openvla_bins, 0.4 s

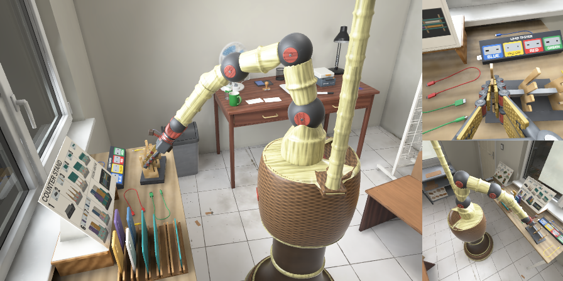R -320 118 1513, -61 70 36, -7 -50 86, 4. Base. Camera 871, -6 -86 -51

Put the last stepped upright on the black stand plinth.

133 131 130 128 124 135 0 128 128 128
